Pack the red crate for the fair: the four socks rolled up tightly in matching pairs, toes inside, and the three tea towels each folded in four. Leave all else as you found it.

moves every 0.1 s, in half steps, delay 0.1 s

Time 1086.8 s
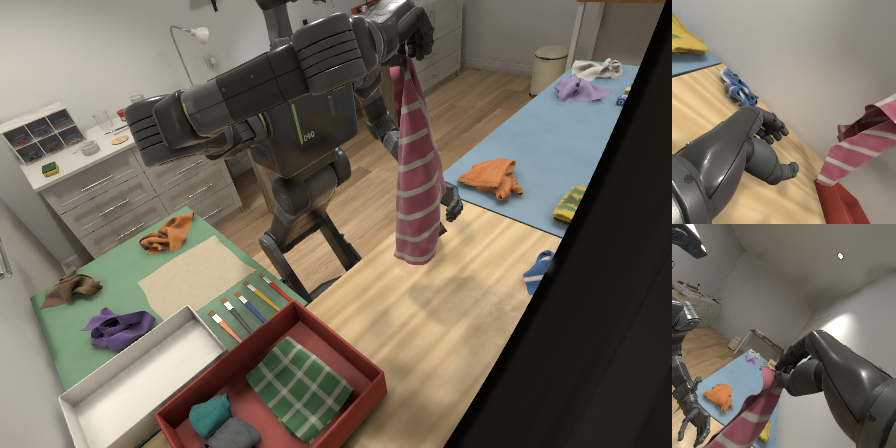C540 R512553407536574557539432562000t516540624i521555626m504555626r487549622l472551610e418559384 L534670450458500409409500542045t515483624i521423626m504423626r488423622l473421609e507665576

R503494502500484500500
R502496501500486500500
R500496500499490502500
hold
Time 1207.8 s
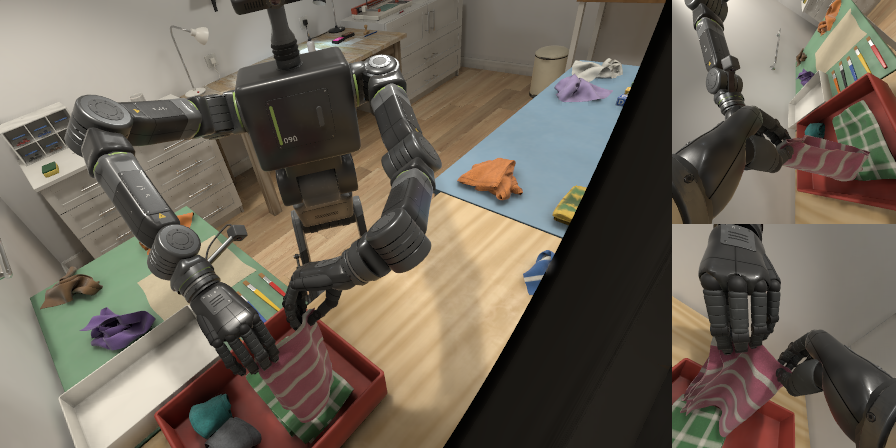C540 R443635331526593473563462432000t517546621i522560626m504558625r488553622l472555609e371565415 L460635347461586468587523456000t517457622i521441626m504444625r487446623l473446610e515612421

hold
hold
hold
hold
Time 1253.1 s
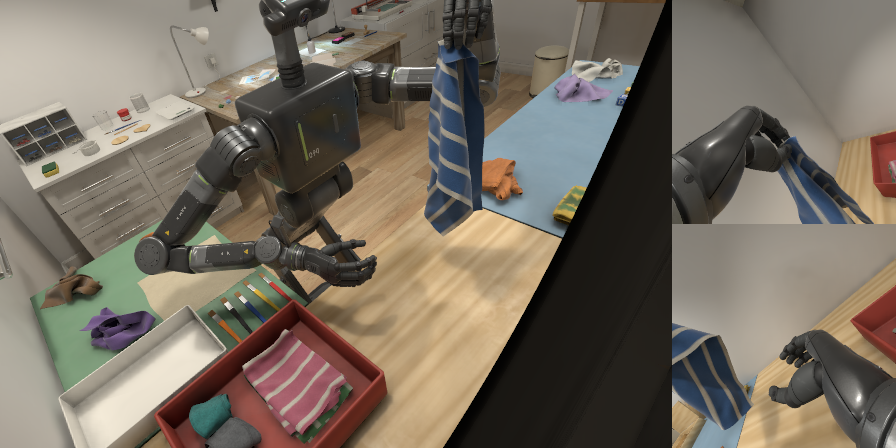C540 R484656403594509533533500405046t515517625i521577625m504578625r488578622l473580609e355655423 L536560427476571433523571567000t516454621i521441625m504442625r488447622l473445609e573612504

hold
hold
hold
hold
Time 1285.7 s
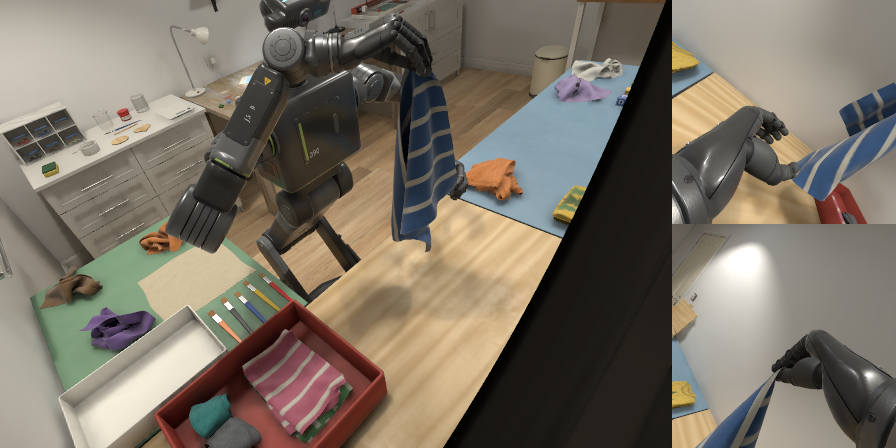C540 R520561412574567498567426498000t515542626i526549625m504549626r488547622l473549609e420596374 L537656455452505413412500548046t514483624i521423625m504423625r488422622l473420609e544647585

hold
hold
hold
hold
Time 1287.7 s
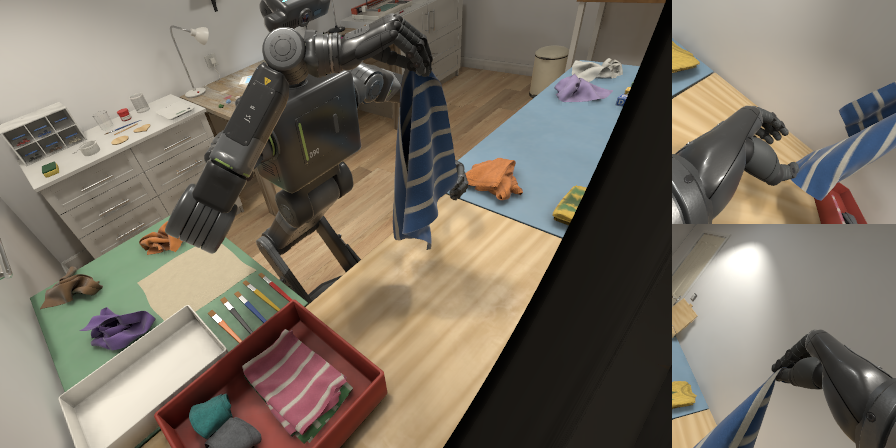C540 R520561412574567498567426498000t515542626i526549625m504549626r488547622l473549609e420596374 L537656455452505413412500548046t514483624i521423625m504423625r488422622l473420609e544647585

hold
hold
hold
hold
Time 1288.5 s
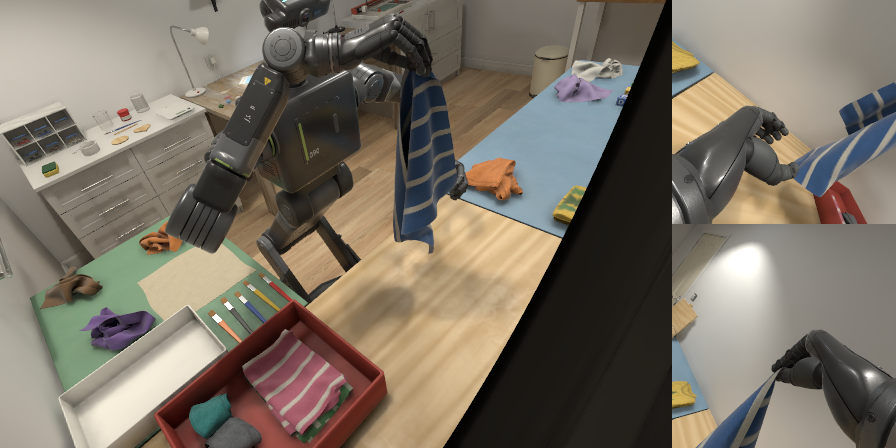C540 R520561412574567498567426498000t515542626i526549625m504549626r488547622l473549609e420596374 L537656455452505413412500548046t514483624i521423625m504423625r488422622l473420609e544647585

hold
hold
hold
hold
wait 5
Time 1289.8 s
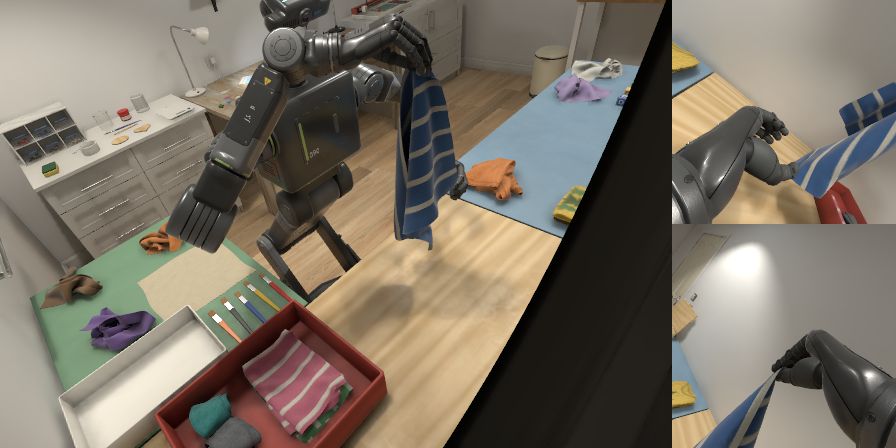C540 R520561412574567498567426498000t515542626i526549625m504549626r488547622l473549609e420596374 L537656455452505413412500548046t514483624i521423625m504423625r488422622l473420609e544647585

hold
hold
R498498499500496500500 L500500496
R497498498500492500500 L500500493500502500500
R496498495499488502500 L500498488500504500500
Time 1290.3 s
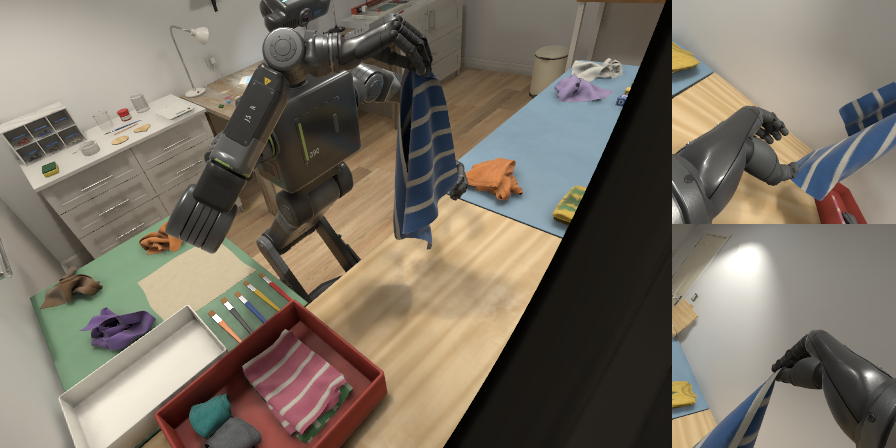C540 R520561412574567498567426498000t515542626i526549625m504549626r488547622l473549609e420596374 L538656455452505413412500548046t514483624i521423625m504423625r488422622l473420609e545647585

R496498495499484502500e487504499 L502498485500506500500
R496498495500482500500 L503498483500508500500
R496498495500482500500 L502498485500508500500
R495498497500480500500 L502498485500506500500
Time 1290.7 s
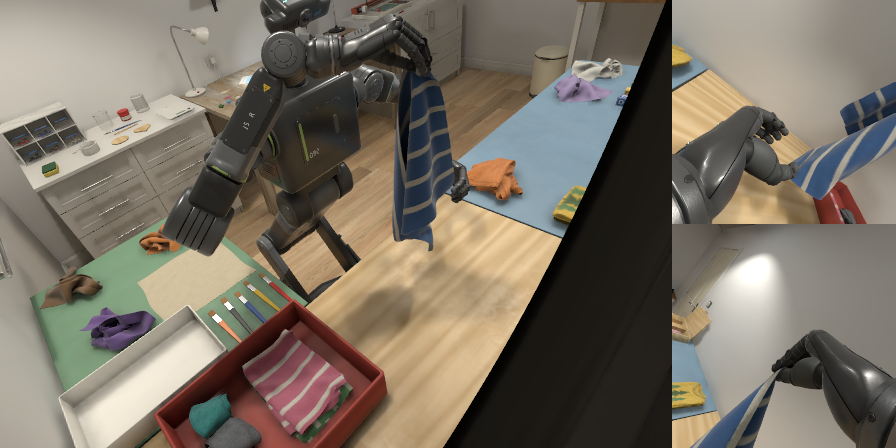C540 R519561412573568506567426506000t515542626i526549625m504549627r488547622l473549609e418597374 L538656453448505415415500552046t514483624i521423625m504423625r488422622l473420609e547648583

R497500498499480502500 L503500483499506502500
R497498498499480502500 L501498482499508502500
R497498498500480500500 L502498485500508500500
R495498497500482500500i494488495 L502498485500506500500
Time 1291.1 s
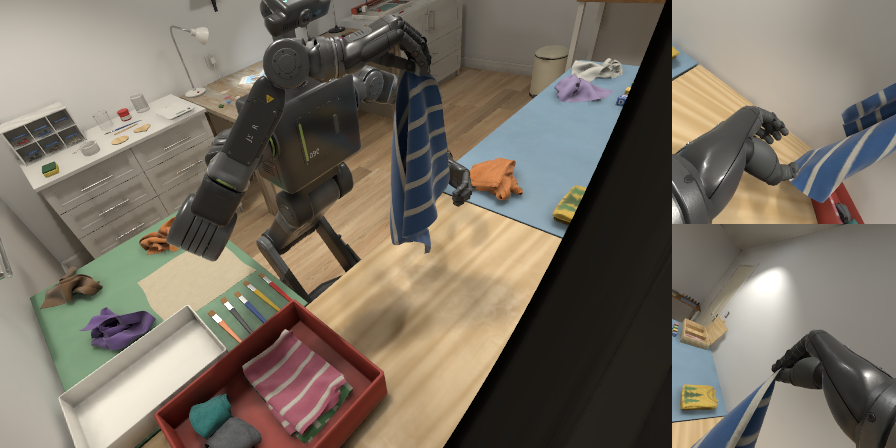C540 R519561412571568516566427516000t515542626i526549625m504550627r488547622l473549609e419600374 L538656449444504417417500556046t514483624i521423625m504423625r488422622l473420609e548650579

R495498497499482502500 L503500483500506500500
R495498497499480502500 L501500482500506500500
R497498498500480500500i496486494 L502498485500506500500
R498498496500480500500 L502498485500508500500
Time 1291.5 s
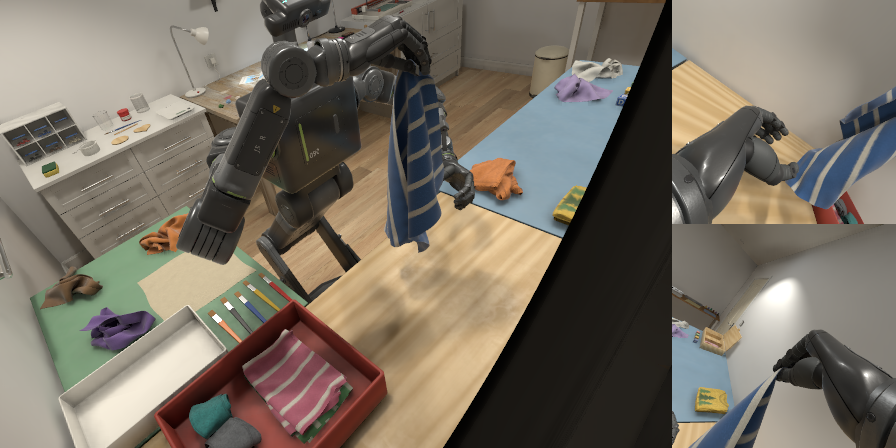C540 R518560412568569526564427526000t514542626i523550626m504550626r488547622l473549609e422603374 L539656446440504420420500560046t514483624i521423625m504423625r488422622l473420609e551651576

R497498498499480502500 L502498485499508502500
R497498498499480502500 L503500483499506502500
R495498497499480502500 L500498484500506500500
R495498497499480502500i494487495 L500498484500506500500
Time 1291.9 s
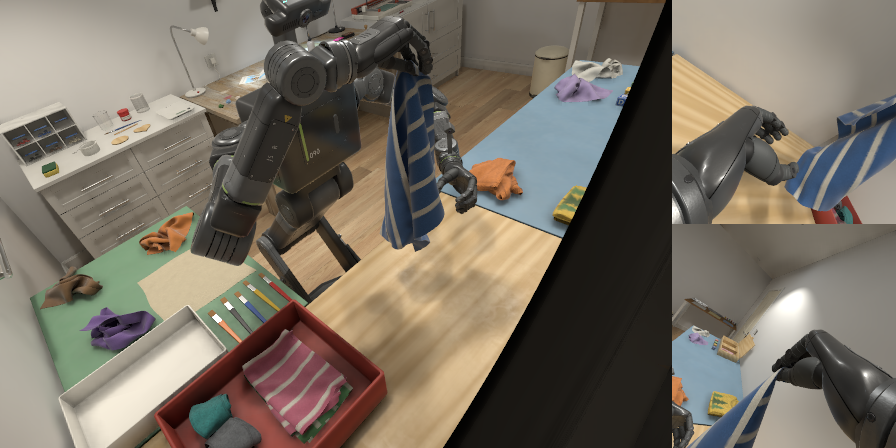C540 R517560412563569535559428535000t515542626i525549625m504550627r488547622l473549609e427605374 L539656442436502424424499564046t514483624i521423625m504423625r488422622l473420609e552653572

R496496500499482502500 L502498485498506499500
R496496500501482503500 L502500485498508499500
R496496500500480500500i499485494 L502498485500508500500
R497498498500480500500 L502498485500506500500
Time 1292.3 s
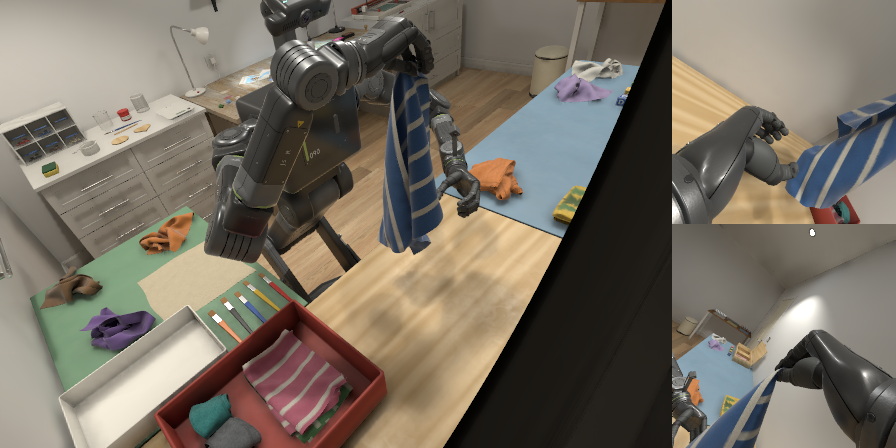C540 R516560412557570543555429543000t513542626i519551626m504550627r488547622l473549609e432606375 L539656439432502427427500568046t514483624i521423625m504423625r488422622l473420609e553655568

R497498498499480502500 L500498484500506500500
R494498499499482502500t504526490 L500498484500506500500
R496496500499480502500 L500498484499508502500
R496496500499480502500 L502498485499508502500
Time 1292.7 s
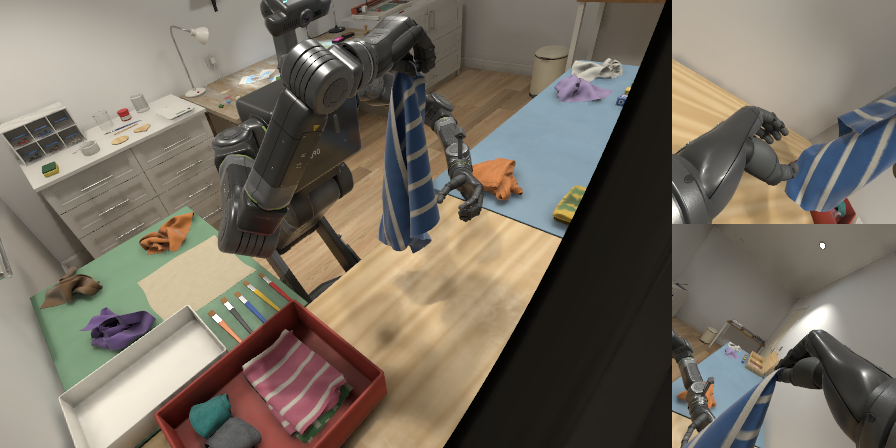C540 R515560411550570551548429551000t514542626i520551626m504550627r488547622l473549609e437606376 L540656436428502431431500572046t514483624i521423625m504423625r488422622l473420609e555656564

R496498500500480500500 L502498485500506500500
R496498500500482500500 L502498485500506500500
R496498500499480502500 L500498484500506500500
R496496500499480502500 L500498484498506499500
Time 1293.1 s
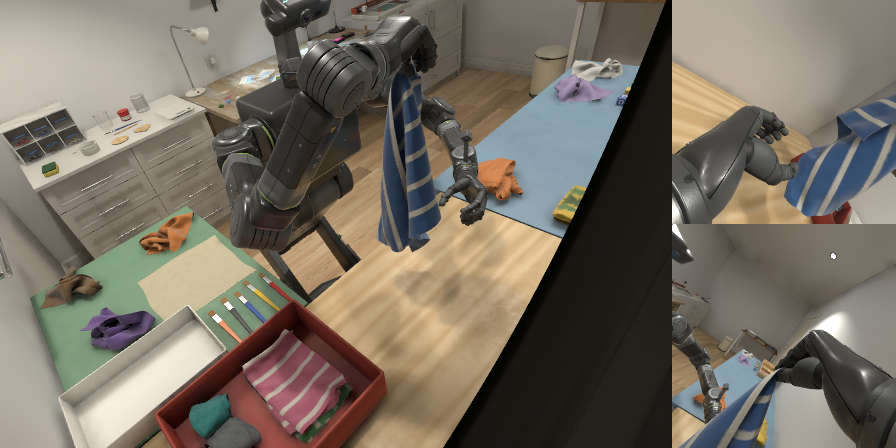C540 R515560411541571557541429558000t514542626i520551626m504550627r488547622l473549609e443605378 L540656432424501435435500576046t514483624i521423625m504423625r488422622l473420609e555658560

R496496500499480502500 L499498486500508500500e505502480
R495496501497480501500 L499498486500508500500e508500479
R495496501498480499500 L502498485500506500500e505502480
R496498500499482502500 L501498487499506502500e502506480
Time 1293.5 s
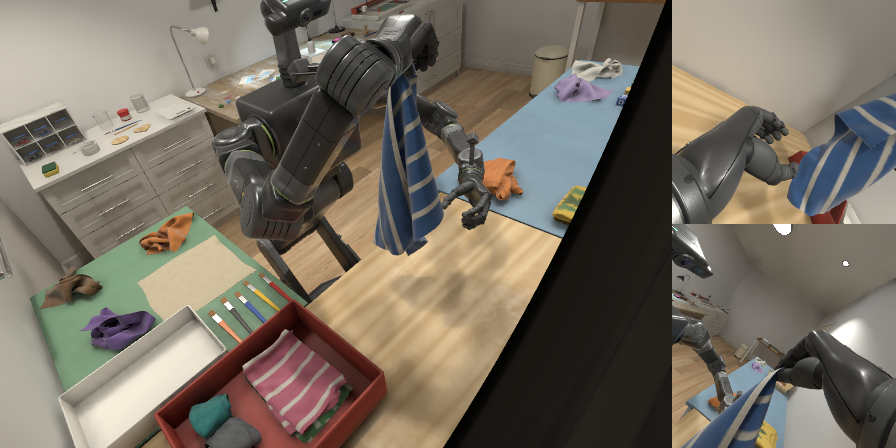C540 R514560411532572562532430564000t513542626i520551626m504550627r488547622l473549609e448601381 L541656429421501439439500579046t514483624i521423625m504423625r488422622l473420609e556659555

R495496501499482502500 L500496488499506502500
R495498501499482502500 L499498490
R495498501500482500500 L499498495499502497500
R496498500500488500500 L498498496
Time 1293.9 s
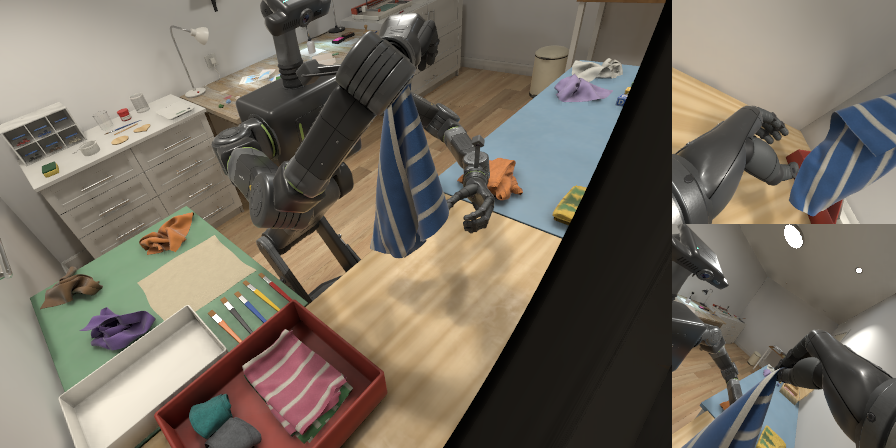C540 R513560411523572566524431568000t513542626i520551626m504550627r488547622l473549609e453598384 L541656426419499442442500581046t514483624i521423625m504423625r488422622l473420609e557660551

R497498501500492500500 L498498499500500500500
hold
hold
hold
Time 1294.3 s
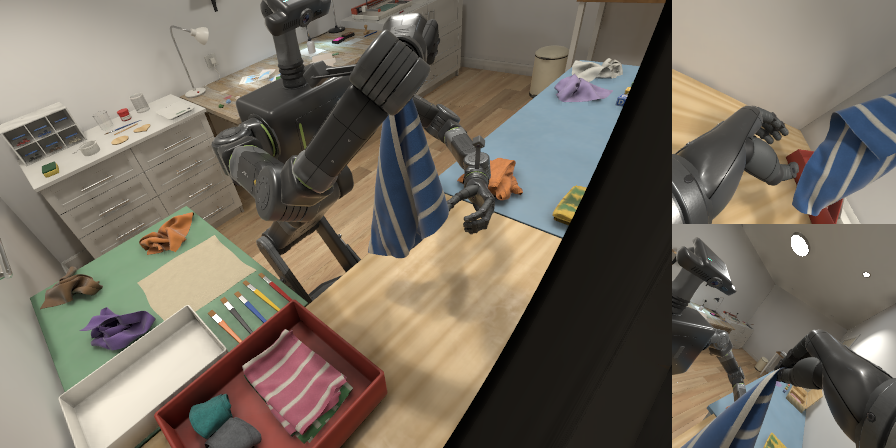C540 R513560411518572567519430569000t513542626i520551626m504550627r488547622l473549609e456597385 L541656426418500442442500582046t514483624i521423625m504423625r488422622l473420609e557661551

hold
hold
L496496502
hold
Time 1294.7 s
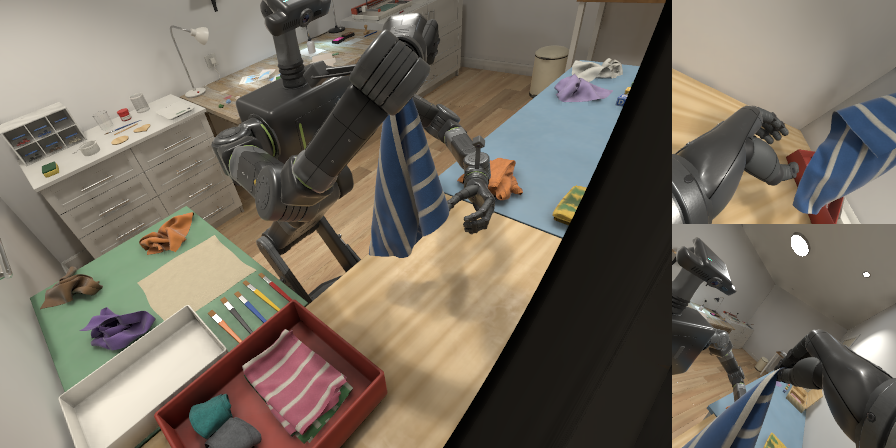C540 R513560411518572567519430569000t513542626i520551626m504550627r488547622l473549609e456597385 L541656426418500442442500582046t514483624i521423625m504423625r488422622l473420609e557661551

L497498501
hold
hold
hold
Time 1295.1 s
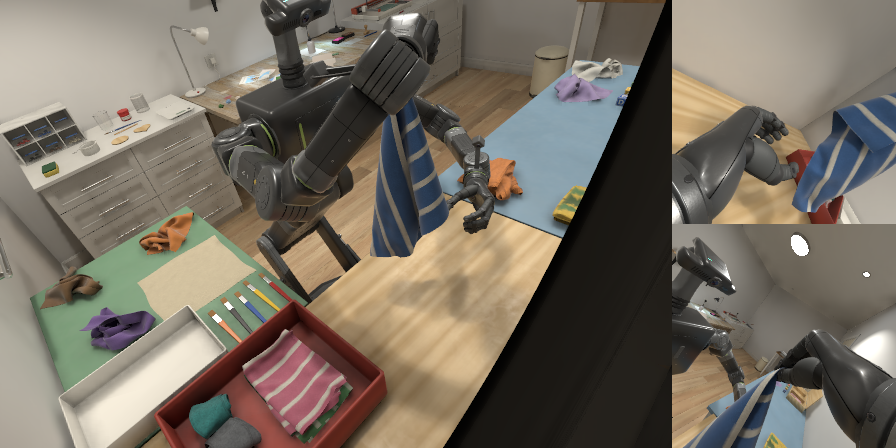C540 R513560411518572567519430569000t513542626i520551626m504550627r488547622l473549609e456597385 L541656426418500442442500582046t514483624i521423625m504423625r488422622l473420609e557660551

hold
hold
hold
hold
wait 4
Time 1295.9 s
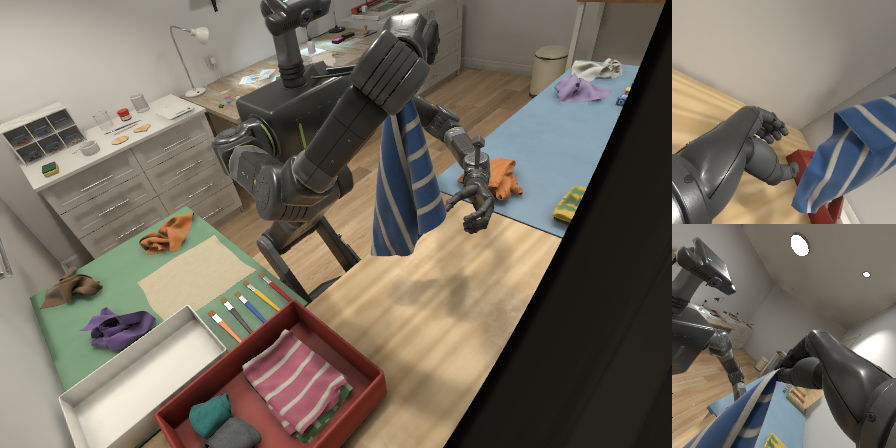C540 R513560411518572567519430569000t513542626i520551626m504550627r488547622l473549609e456597385 L541656426418500442442500582046t514483624i521423625m504423625r488422622l473420609e557660551

hold
hold
hold
hold
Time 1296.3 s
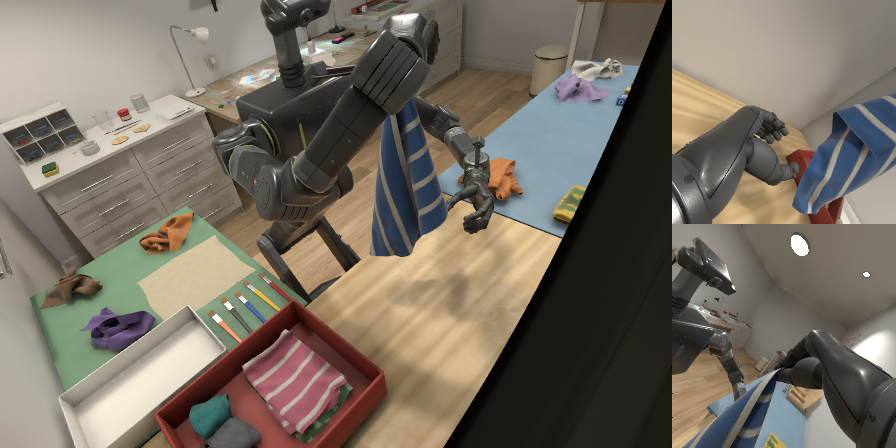C540 R513560411518572567519430569000t513542626i520551626m504550627r488547622l473549609e456597385 L541656426418500442442500582046t514483624i521423625m504423625r488422622l473420609e557660551

hold
hold
hold
hold
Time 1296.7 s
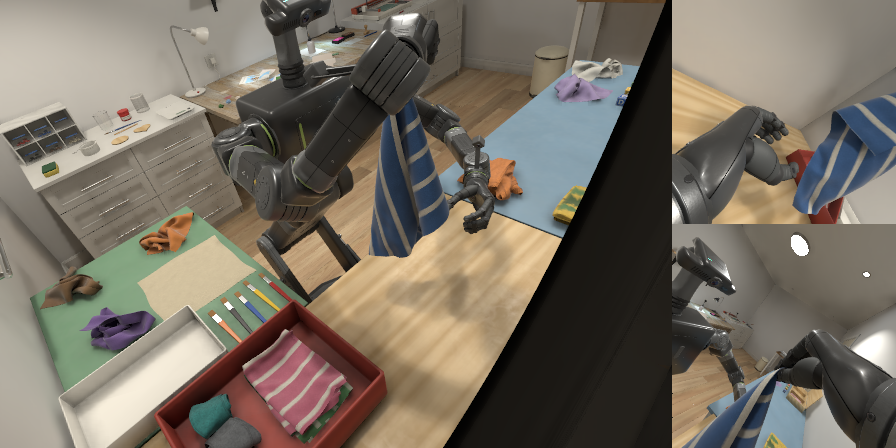C540 R513560411518572567519430569000t513542626i520551626m504550627r488547622l473549609e456597385 L541656426418500442442500582046t514483624i521423625m504423625r488422622l473420609e557660551

hold
hold
hold
hold
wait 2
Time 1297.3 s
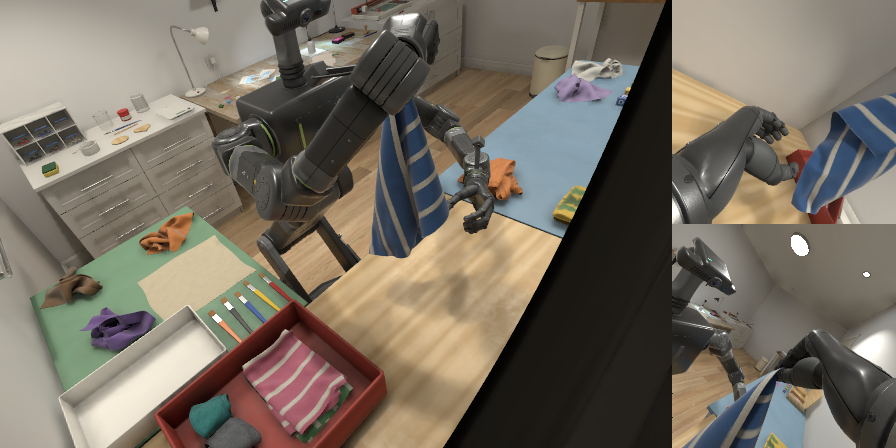C540 R513560411518572567519430569000t513542626i520551626m504550627r488547622l473549609e456597385 L541656426418500442442500582046t514483624i521423625m504423625r488422622l473420609e557660551

hold
hold
hold
hold
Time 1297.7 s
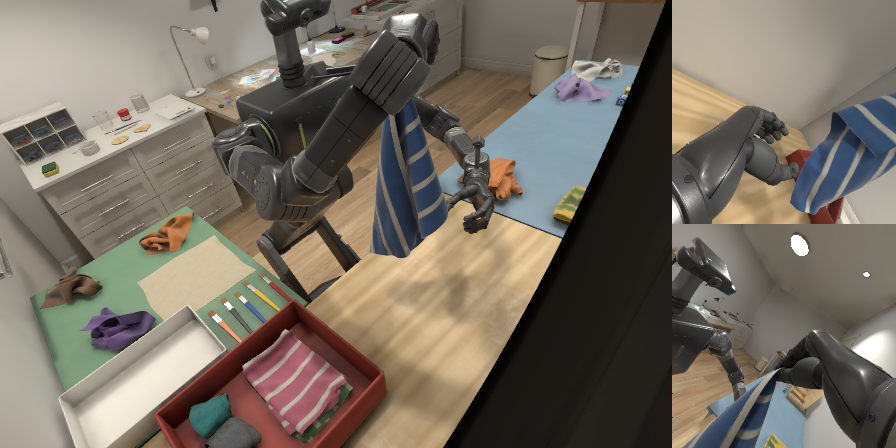C540 R513560411518572567519430569000t513542626i520551626m504550627r488547622l473549609e456597385 L541656426418500442442500582046t514483624i521423625m504423625r488422622l473420609e557660551

hold
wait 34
R496498502500502500500 L498494503t501497500i500502500m500503500r500503500l500501500
R495498501500506500500 L498490503t501495500m500501500l500503500
R496498500500512500500 L500486504500498500500t501488499i500505500m500502500
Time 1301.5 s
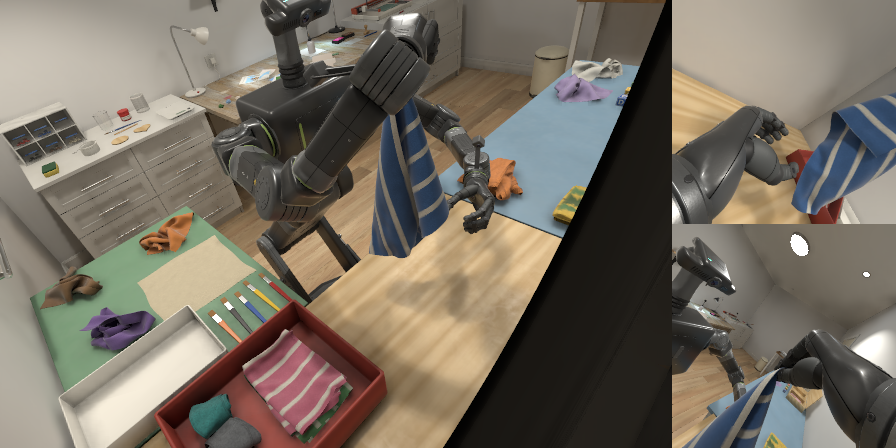C540 R513560411518572567520430569000t513542626i520551626m504550627r488547622l473549609e456597385 L541656426418500442442500582045t515483624i521423625m504423625r488423622l473421609e557660551

R496498500498516499500 L499484506500496500500t500499500i500501500
R496498500499518497500e471510482 L499482506500496500500t500502500i500501500m500501500
R496498500501520498500 L499480506500496500500
R496498500501520498500 L499480506500496500500
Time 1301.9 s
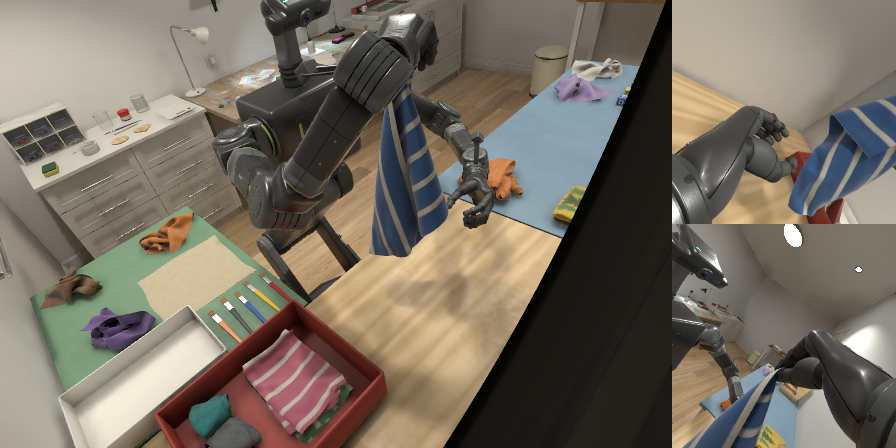C540 R513560411526572564526431567000t513542626i520551626m504550627r488547622l473549609e451599382 L542653427420500440440500580037t515478624i521426625m504425625r488425622l473423609e558658553

R497498501500520500500 L500480507500496500500
R497498501500520500500 L499480506500496500500
R496498502501520498500 L499480506498496499500
R497498501501520498500 L499480506498496499500
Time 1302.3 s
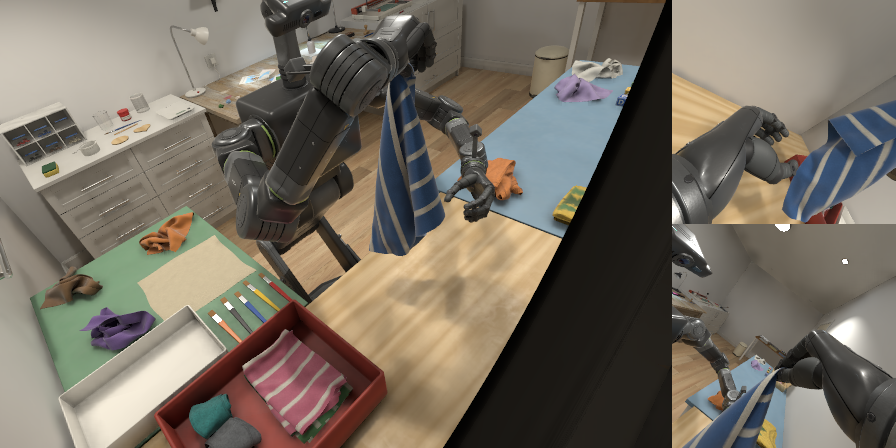C540 R513560411535572560536431562000t514542626i520551626m504550627r488547622l473549609e445602379 L542649428422500438438500578039t515480624i521426625m504425625r488425622l473423609e560655555

R497498501501520498500 L500480507500496500500
R497498501500520500500 L500478507500496500500
R496498502500520500500 L499480506500496500500
R496498502501520498500 L500480507500496500500
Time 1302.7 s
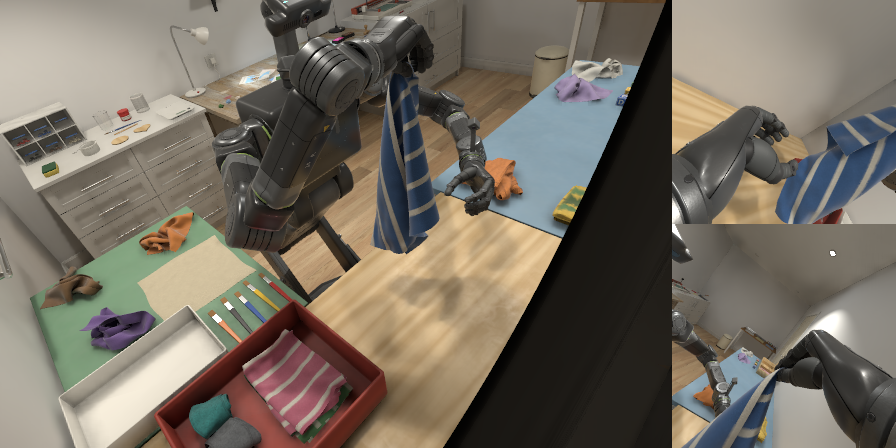C540 R514560410544571554544430556000t514542626i520551626m504550627r488547622l473549609e440604377 L542645429423500436436500577039t515480624i521426625m504425625r488425622l473423609e562651556

R497498501501520498500 L500480507500496500500
R497498501500520500500 L500480507500496500500
R496496502500520500500 L499480506500496500500
R496496502501520498500 L498480508500496500500
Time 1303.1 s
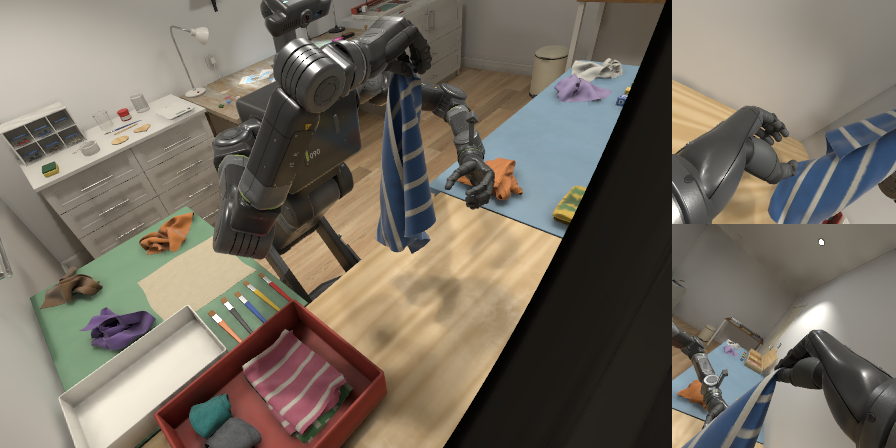C540 R514560410552571548552430549000t514542626i520551626m504550627r488547622l473549609e434605375 L543642431426500433433500574039t515480624i521426625m504425625r488425622l473423609e564646558

R498498503501520498500e466496494 L499478509500494500500
R499500502500520500500 L499480506
R496496502500520500500 L499480506501496498500
R497498501501520498500 L499480506501496498500
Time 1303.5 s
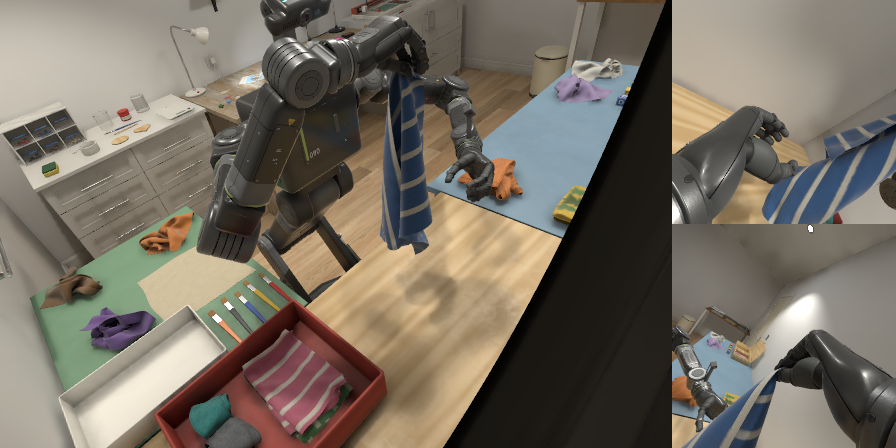C540 R514559410558571540558429540000t514542626i520551626m504550627r488547622l473549609e428604374 L543637432428500431431500572039t515480624i521426625m504425625r488425622l473423609e566640560

R497498501501520498500 L500478507500496500500
R498498503500520500500 L499480506500496500500
R498498503498520499500 L499480506500496500500
R498496503498520499500 L500480507498496499500
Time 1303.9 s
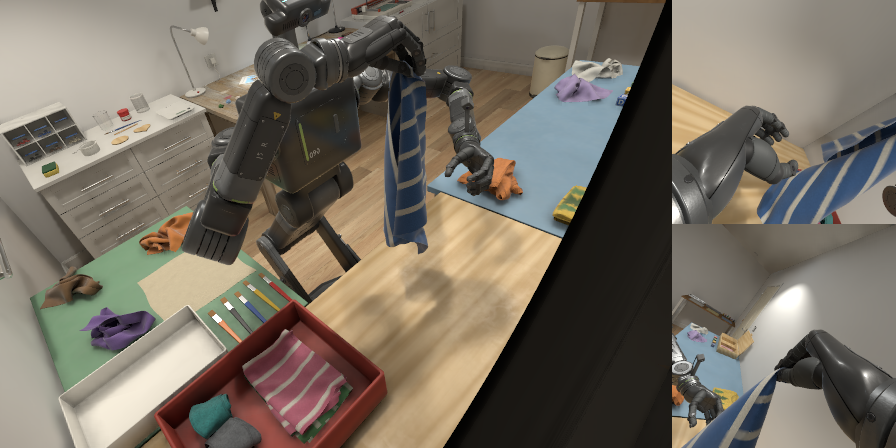C540 R515560410564571531563429531000t514542626i520551626m504550627r488547622l473549609e422603374 L543634433430500429429500570039t515480624i521426625m504425625r488425622l473423609e568633561

R499498502501520498500 L500480507500496500500
R499498502501520498500 L500480507500496500500
R499498502500520500500 L500480507500496500500
R498498503500520500500 L499482506500496500500
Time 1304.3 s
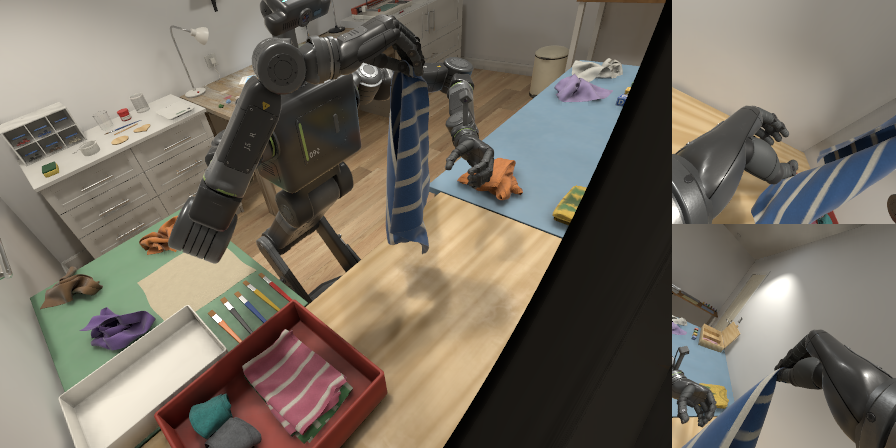C540 R515559410568570521567428521000t514542626i520551626m504550627r488547622l473549609e418601374 L544630434432500426426500568039t515480624i521426625m504425625r488425622l473423609e570627562

R498498503501520498500 L501484505500496500500
R499498502500520500500 L500488504
R499498502500518500500 L498490503500498500500
R499498502500518500500
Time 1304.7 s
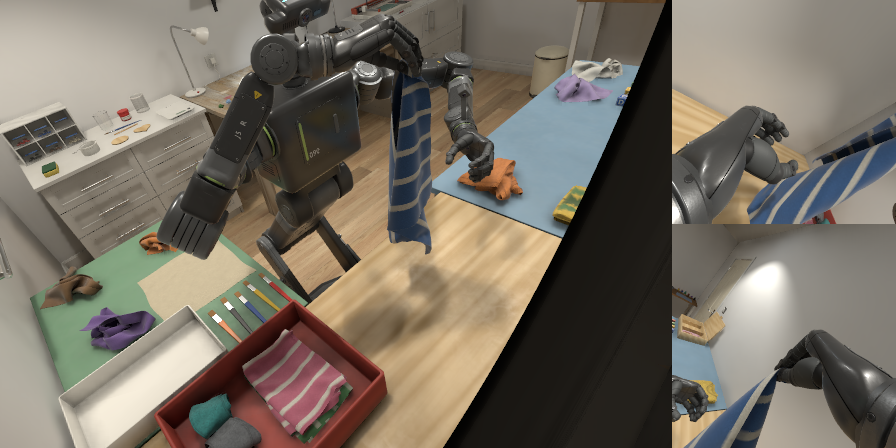C540 R515560410571570511569428511000t514542626i520551626m504550627r488547622l473549609e415598374 L544627435434500425425500566039t515480624i521426625m504425625r488425622l473423609e570624563

R499498502500516500500
R499498502500514500500 L498498499
R499498502500510500500
hold
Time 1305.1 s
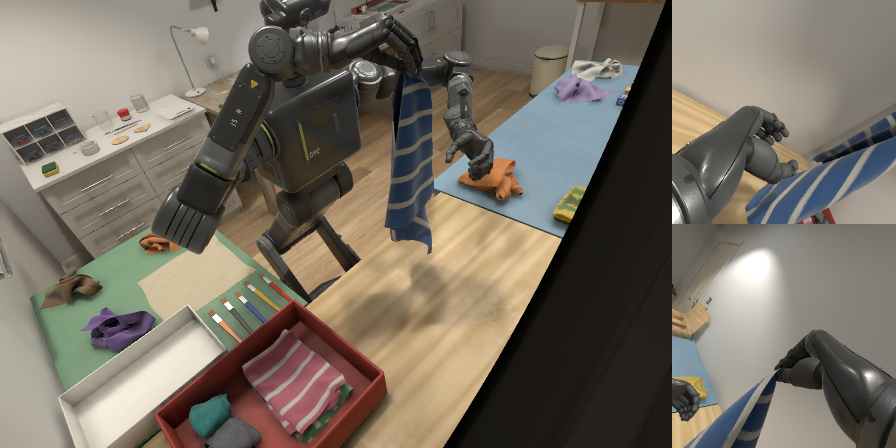C540 R516560410571570503570428502000t514542626i520551626m504550627r488547622l473549609e415595374 L544626435435500424424500565039t515480624i521426625m504425625r488425622l473423609e570623563

hold
hold
hold
hold
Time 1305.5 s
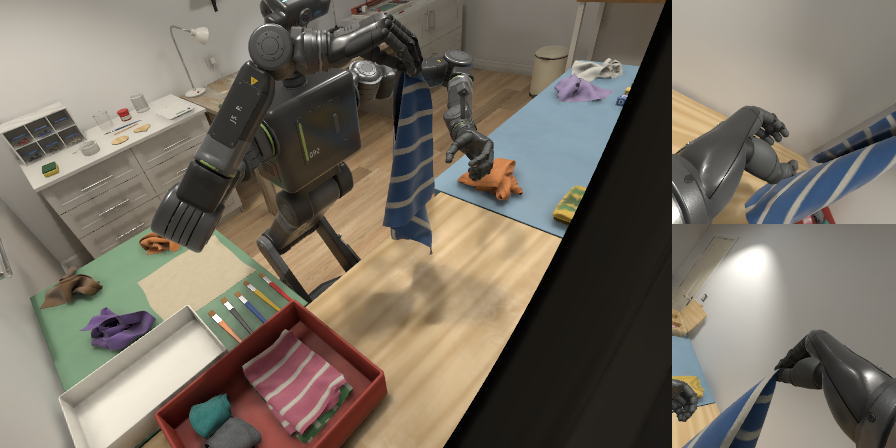C540 R515559410571570501570429501000t514542626i520551626m504550627r488547622l473549609e415594374 L544626435435500424424500565039t515480624i521426625m504425625r488425622l473423609e570623563

hold
hold
hold
hold
